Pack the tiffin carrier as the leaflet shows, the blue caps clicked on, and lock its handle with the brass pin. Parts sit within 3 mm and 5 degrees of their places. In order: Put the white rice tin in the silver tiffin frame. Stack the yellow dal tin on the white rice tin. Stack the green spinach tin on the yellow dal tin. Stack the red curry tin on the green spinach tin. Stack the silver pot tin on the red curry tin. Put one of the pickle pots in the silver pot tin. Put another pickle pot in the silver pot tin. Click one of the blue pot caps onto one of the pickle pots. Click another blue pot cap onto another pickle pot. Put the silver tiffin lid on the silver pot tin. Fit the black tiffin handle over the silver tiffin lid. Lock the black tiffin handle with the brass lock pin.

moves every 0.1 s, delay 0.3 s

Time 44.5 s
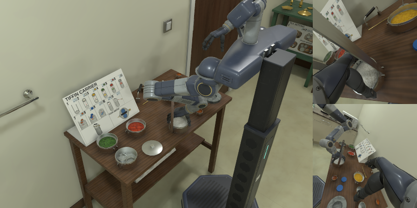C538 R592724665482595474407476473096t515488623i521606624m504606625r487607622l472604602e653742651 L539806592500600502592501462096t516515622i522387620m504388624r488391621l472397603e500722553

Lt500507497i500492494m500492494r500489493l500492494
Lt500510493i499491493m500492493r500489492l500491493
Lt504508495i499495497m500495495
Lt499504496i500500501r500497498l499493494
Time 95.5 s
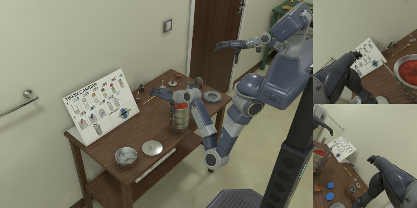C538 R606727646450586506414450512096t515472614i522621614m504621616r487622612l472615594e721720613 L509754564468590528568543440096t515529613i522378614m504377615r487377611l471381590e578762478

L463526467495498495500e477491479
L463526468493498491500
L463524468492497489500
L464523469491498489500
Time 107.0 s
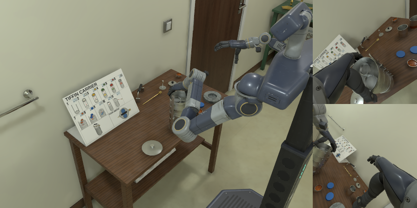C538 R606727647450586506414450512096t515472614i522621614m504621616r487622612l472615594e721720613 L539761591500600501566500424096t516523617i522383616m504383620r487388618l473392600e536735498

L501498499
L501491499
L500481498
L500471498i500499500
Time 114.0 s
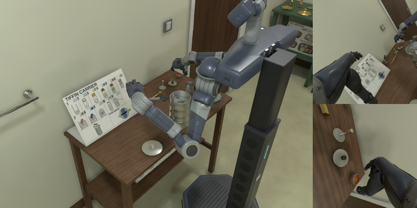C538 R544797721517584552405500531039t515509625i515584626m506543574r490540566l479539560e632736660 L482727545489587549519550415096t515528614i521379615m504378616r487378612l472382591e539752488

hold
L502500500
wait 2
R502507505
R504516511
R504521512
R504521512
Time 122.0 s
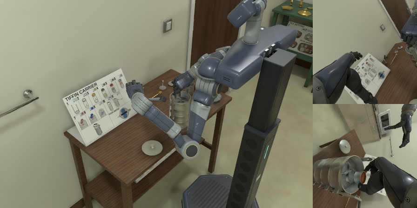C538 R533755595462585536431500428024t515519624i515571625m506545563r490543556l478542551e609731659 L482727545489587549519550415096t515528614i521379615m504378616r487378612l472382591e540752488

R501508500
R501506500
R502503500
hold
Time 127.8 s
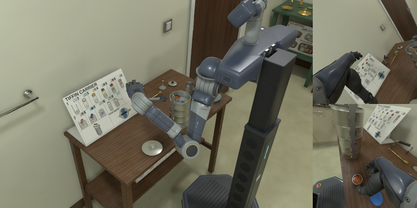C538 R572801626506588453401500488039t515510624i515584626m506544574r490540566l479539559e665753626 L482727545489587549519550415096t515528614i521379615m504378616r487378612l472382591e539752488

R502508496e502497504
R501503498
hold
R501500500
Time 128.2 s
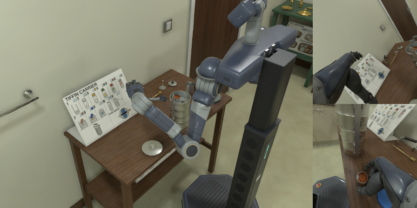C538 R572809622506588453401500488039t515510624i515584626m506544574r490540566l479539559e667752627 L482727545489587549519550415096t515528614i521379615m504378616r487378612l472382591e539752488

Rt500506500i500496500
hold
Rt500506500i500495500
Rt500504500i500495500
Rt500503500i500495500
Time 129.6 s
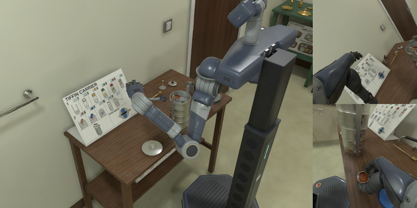C538 R572809622506588453401500488023t515520624i515572625m506544573r490540565l479539559e667752627 L482727545489587549519550415096t515528614i521379615m504378616r487378612l472382591e539752488

Rm500500497r500500497l500500498
Rm500500497r500500497l500500498
hold
Rm500500497r500501497l500501498
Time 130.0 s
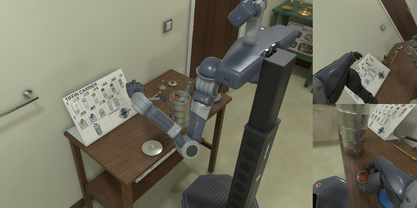C538 R572809622506588453401500488023t515520624i515572625m506544569r490540561l479540555e667752627 L482727545489587549519550415096t515528614i521379615m504378616r487378612l472382591e539752488

hold
R500499499m500500497r500501498l500501498
hold
Rm500501498r499501498l500501499
hold
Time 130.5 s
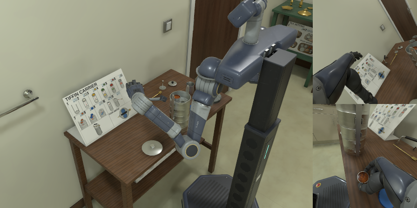C538 R572809622506588453401500488023t515520624i515572625m506544565r490541558l478541552e667752627 L482727545489587549519550415096t515528614i521379615m504378616r487378612l472382591e539752488

hold
R501490499
R500477499
R499464498501498500500
R498455496500495500500
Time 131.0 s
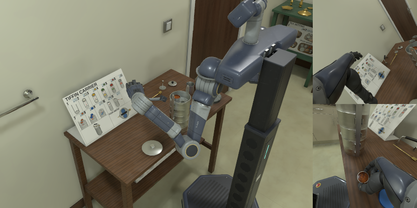C538 R572807622506588453401500488023t515520624i515572625m506545563r490542556l478542551e667752628 L482727545489587549519550415096t515528614i521379615m504378616r487378612l472382591e539752488

R496450494500493500500
R494449493500492500500
R494450492499491500500
R494450491499491500500
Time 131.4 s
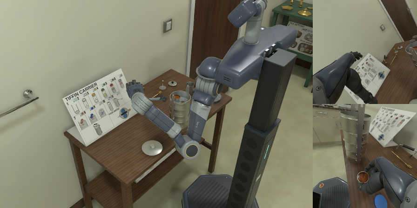C538 R571789620509589454402500482023t515520624i515572625m506545563r490542556l478542551e666749633 L482727545489587549519550415096t515528614i521379615m504378616r487378612l472382591e539752488

R494449491500491500500e477486534
R494449491500491500500e474481536
R494450492499491500500e471478534
R494450492499491500500e469476532
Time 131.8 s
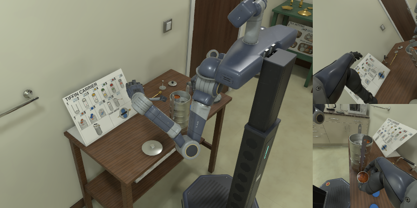C538 R568766617515589456405500468023t515520624i515572625m506545563r490542556l478542551e658745646 L482727545489587549519550415096t515528614i521379615m504378616r487378612l472382591e539753488

R493450491499491500500e467473531
R492451490499490500500e465470528
R486457484499490500500e458469523
R479466475500490500500
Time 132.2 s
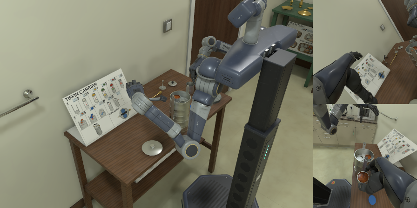C538 R565744613521589459411500455023t515520624i515572625m506545563r490542556l478542551e644734661 L482727545489587549519550415096t515528614i521379615m504378616r487378612l472382591e539753488

R473483467500490500500
R470499463499491500500
R470513463499491501500e456498490
R472523466499491501500e462502487
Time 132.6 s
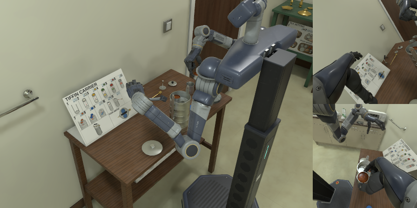C538 R556729603528589463419501441023t515520624i515572625m506545563r490542556l478542551e623722668 L482727545489587549519550415096t515528614i521379615m504378616r487378612l472382591e540753488

R479533473500493501500t500512498i502488498r500501500
R486539482500495501500
R493535491500497501500
R499525498500498501500
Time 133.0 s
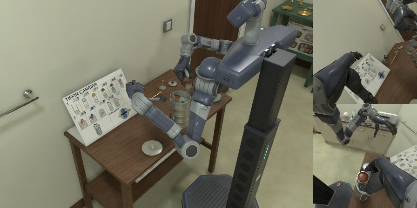C538 R544739588533588466428500431023t515520624i515571625m506545563r490542556l478542551e606723663 L482727545489587549519550415096t515528614i521379615m504378616r487378612l472382591e539753488

R501513501
hold
R502500500
hold
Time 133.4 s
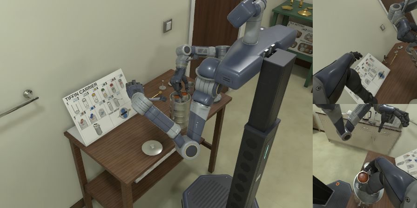C538 R542750586533588467430500428023t514520624i516571626m506545563r490543556l478542551e605729659 L482727545489587549519550415096t515528614i521379615m504378616r487378612l472382591e539753488

hold
hold
hold
R502499501
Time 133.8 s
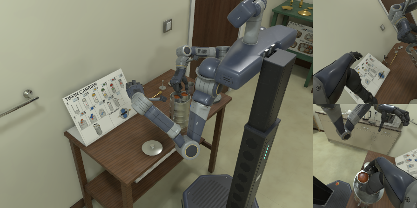C538 R542750586533589467430500428023t514520624i516571626m506545563r490543556l478542551e606729659 L482727545489587549519550415096t515528614i521379615m504378616r487378612l472382591e539753488

hold
R502499500
hold
Rt502512498
R501504500500500499500
R501511500499500498500
R501516500499500498500e502504498
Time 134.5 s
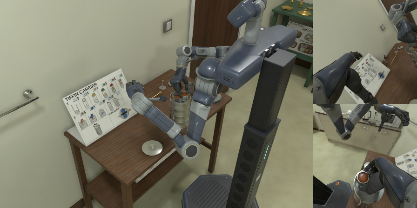C538 R542750586533589467430500428023t514520624i516571626m506545563r490543556l478542551e606729660 L482727545489587549519550415096t515528614i521379615m504378616r487378612l472382591e539753488

R501517500
R502515500
R502512500
R501509500
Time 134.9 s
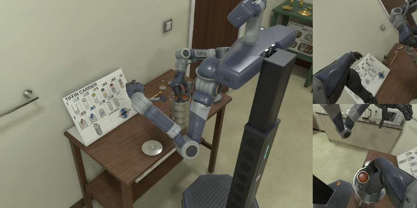C538 R542756586536587467430501428023t515520624i516571626m506545563r490543556l478542551e607731658 L482727545489587549519550415096t515528614i521379615m504378616r487378612l472382591e539753488

R501507500
R502505500
hold
hold
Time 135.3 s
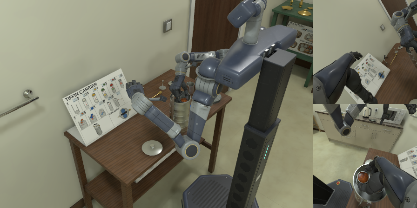C538 R542761586535587467430501428023t515520624i516571626m506545563r490543556l478542551e608733657 L482727545489587549519550415096t515528614i521379615m504378616r487378612l472382591e539753488

hold
Rt501507499i500493499
Rt500501500i500499500
Rt500499500i500501500
Rt500498500i500502500
Rt500496500i500503500
Ri500503500
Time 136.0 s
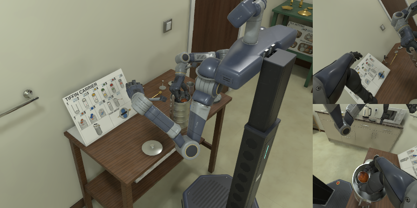C538 R542761586535587467430501428024t515519624i516572626m506545563r490543556l478542551e608733657 L482727545489587549519550415096t515528614i521379615m504378616r487378612l472382591e539753488

Rt500498500i500503500m500499502r500499502l500499501
Rm500499506l501498503
R501497500t500501500m500498507r500498506l501497504
R501490500m500500506r500499504l501499505
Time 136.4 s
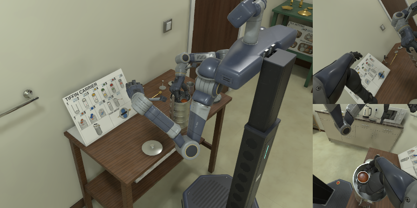C538 R542762586535587467430501428030t515516624i516576626m506545563r490543556l478542551e608733657 L482727545489587549519550415096t515528614i521379615m504378616r487378612l472382591e539753488

R501483500m500500505
R502477500r500500502l500500503
R502471500m500500502r500500502e492485506
R502465500r500500502l500500502e490481507
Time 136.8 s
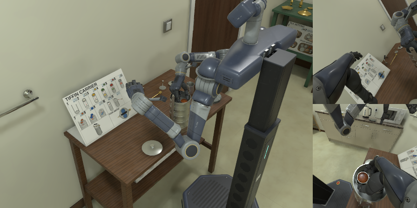C538 R542758586535587467430501428029t515516624i515577626m506543572r490541562l479539557e607732658 L482727545489587549519550415096t515528614i521379615m504378616r487378612l472382591e539753488

R501465500m500500501r500500502e490482506
R501473500r500500502
R502483500
R502492500
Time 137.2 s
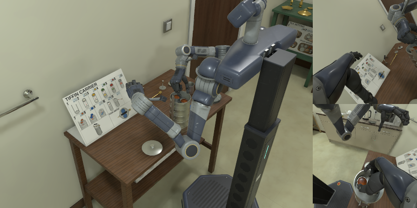C538 R542745586535588467430501428029t515516624i515577626m506543574r490541564l478539559e603725661 L482727545489587549519550415096t515528614i521379615m504378616r487378612l472382591e540752488

hold
hold
R508499509502503502500t500498500i499502500
R515499519505507505500t500489500i499511500
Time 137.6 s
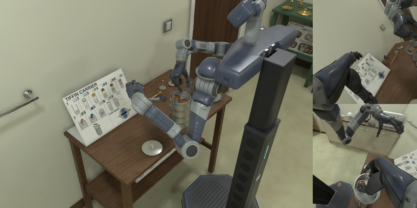C538 R542739586535587467430501428029t515516624i515577626m506543574r490541566l478539560e602723661 L482727545489587549519550415096t515528614i521379615m504378616r487378612l472382591e540752488

R521498528508510507500
R525498534510512507500e544497516
R527498536510513507500e547496513
R526498535511513507500e547498508
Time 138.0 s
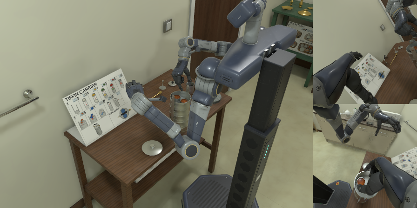C538 R545739592529591469425501434039t515510625i515584626m506543574r490541566l478539560e612723665 L482727545489587549519550415096t515528614i521379615m504378616r487378612l472382591e540752488

R525499534512513506500e545499504
R524502533512513506500e545500500
R522507530512513505500
R520513526512513504500
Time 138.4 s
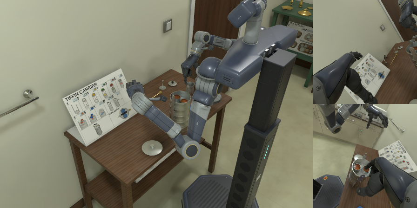C538 R556739608513597480413501450045t515505624i514588626m506543574r490541566l478539560e633723669 L482727545489587549519550415096t515528614i521379615m504378616r487378612l472382591e540752488

R517522522513512502500
R513529517513512501500
R510535513513513501500
R509539510514513501500e517513485
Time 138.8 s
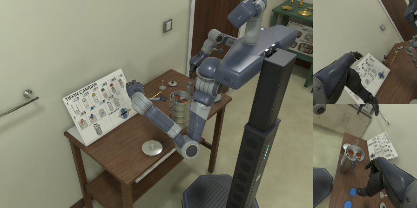C538 R565743622503600497405502470045t515505624i514588626m506543574r490541566l478539560e651725665 L482727545489587549519550415096t515528614i521379615m504378616r487378612l472382591e539753488

R508540509514513501500
R507540509514513500500
R507541510514513500500
R508542510514513501500
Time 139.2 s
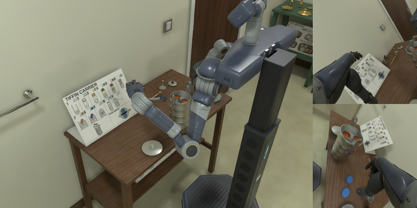C538 R569760628503599517401505490045t515505624i514588626m506543574r490541566l478539560e659732658 L482727545489587549519550415096t515528614i521379615m504378616r487378612l472382591e539753488

R508541510514513501500
R507541509514512500500
R506543508514512500500
R506544508512511500500
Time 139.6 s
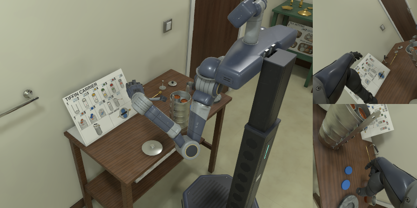C538 R572778633508593535401504511045t515505624i514588626m506543574r490541566l478539560e662739651 L482727545489587549519550415096t515528614i521379615m504378616r487378612l472382591e539753488

R504536505508507500500
R502526502505504500500
R501513500
hold
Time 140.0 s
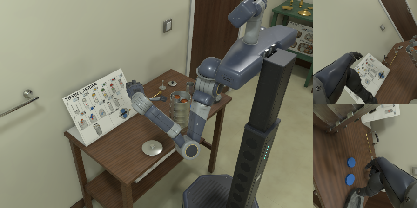C538 R575797638516585550404501529045t515505624i514588626m506543574r490541566l478539560e659745646 L482727545489587549519550415096t515528614i521379615m504378616r487378612l472382591e539753488

R501500500
hold
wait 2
R503507504
R504515508
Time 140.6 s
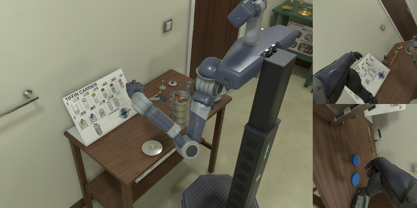C538 R575802638517584552405500531045t515505624i514588626m506543574r490541566l478539560e657746645 L482727545489587549519550415096t515528614i521379615m504378616r487378612l472382591e539753488

R504520511
R504520511
R504516508
R503510505
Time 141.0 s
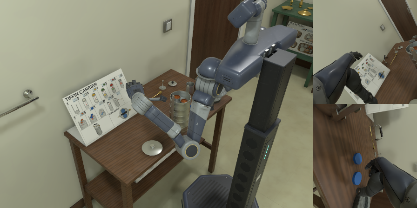C538 R576808641517584552405500531045t515505624i514588626m506543574r490541566l478539560e658745646 L482727545489587549519550415096t515528614i521379615m504378616r487378612l472382591e539753488

R502505503
hold
Rt501502500i501501500
Rt501507500i501495500m500500499r500500499l501500499 L501499500
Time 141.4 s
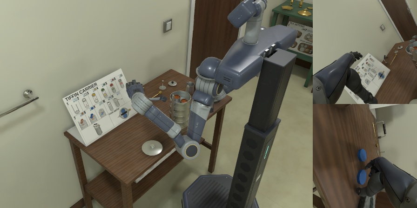C538 R577813644517584552405500531045t515505624i514588626m506543574r490541566l478539560e659745646 L482727545489587549519550415096t515528614i521379615m504378616r487378612l472382591e539753488

Rt501513500i501489500m500500497r500500497l501500497
Rt501515499i501486499
Rt501515499i501486499m500500497r500500497l501500497
Rt501514498i501486498m500500497r500500497
Rt501513498i501486498m500500497l500500498
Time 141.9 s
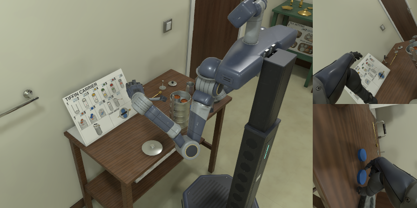C538 R577813644517584552405500531034t515513624i515582626m506543572r490540564l479539558e659744646 L482727545489587549519550415096t515528614i521379615m504378616r487378612l472382591e539752488

Rt502514498m500500497r500500497l500500498
R501498500i502485498m500500497l500500498
R500490500m500500497r500501497l500501498
R497479500501499500500
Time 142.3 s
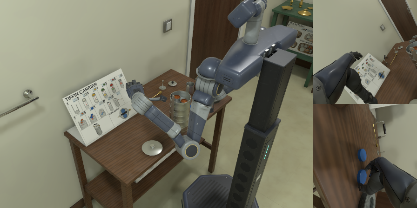C538 R577813644517584552405500531026t514519624i515577625m506543568r490540561l479539555e659745646 L482727545489587549519550415096t515528614i521379615m504378616r487378612l472382591e539752488

R488469500501496500500m500501498r500501498l500501498
R477464501500493500500
R467466502500489500500
R461471502500487500500m500501498r500501499l500501499
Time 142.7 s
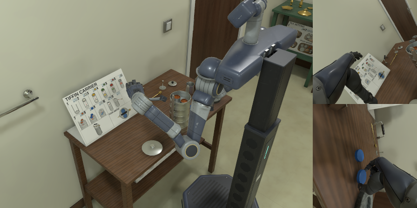C538 R575806644516584552404500529026t515519624i515577625m506543565r490541557l479540553e658743648 L482727545489587549519550415096t515528614i521379615m504378616r487378612l472382591e539752488

R459472500500486501500
R460471497500485501500
R463469492500485501500
R466467488500485501500
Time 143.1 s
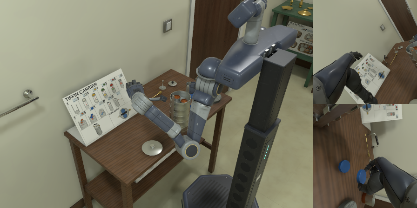C538 R560792645508584554401501513027t515519624i515577625m506545563r490542556l478541551e650744651 L482727545489587549519550415096t515528614i521379615m504378616r487378612l472382591e539752488

R470465483500485501500t500515497r499501500
R474464478500485501500
R478464474500486500500
R482465470500486500500
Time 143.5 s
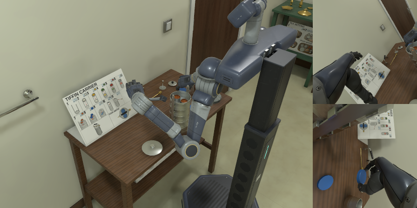C538 R542778641494584554401500490027t515519624i515577625m506545562r490542556l478542551e636740657 L482727545489587549519550415096t515528614i521379615m504378616r487378612l472382591e539752488

R487465467500485501500e469483508
R492466465500485501500e471482507
R498468461500485501500e472484503
R503471459500486500500
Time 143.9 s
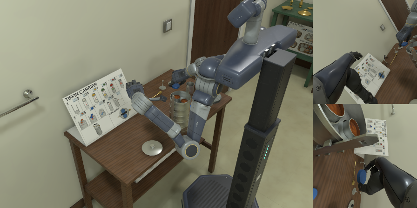C538 R532762628483584552405500468027t515519624i515577625m506545562r490543556l478542551e621734661 L482727545489587549519550415096t515528614i521379615m504378616r487378612l472382591e539753488

R507473459500486500500
R510478459500485500500
R510496463500485500500
R508515470499486500500
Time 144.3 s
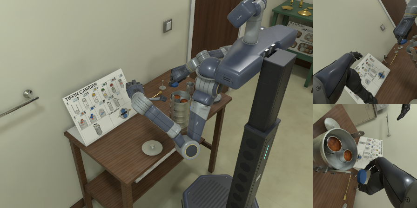C538 R531749611471584547415500447027t515519624i515577625m506545562r490543556l478542551e609727662 L482727545489587549519550415096t515528614i521379615m504378616r487378612l472382591e539752488

R505522483499491500500e508509498
R503520495500496501500e511506501
R502512500500498501500e508504501
Re504502500
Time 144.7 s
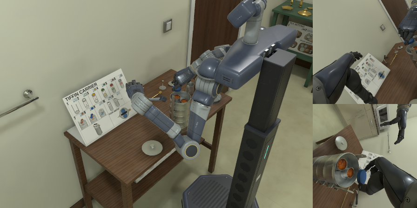C538 R534749595462584539428500430027t515519624i515577625m506545562r490543556l478542551e606729660 L482727545489587549519550415096t515528614i521379615m504378616r487378612l472382591e539752488

hold
hold
R501504499500500499500
R501507500500500498500
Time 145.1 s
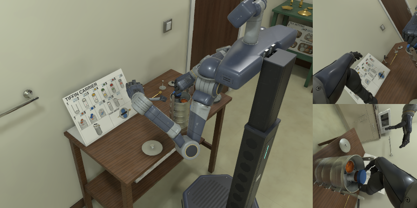C538 R534754595460583538430500428027t515519624i515577625m506545562r490543556l478542551e609730660 L482727545489587549519550415096t515528614i521379615m504378616r487378612l472382591e539752488

R501508500
R501507500
R502506500
R502505500
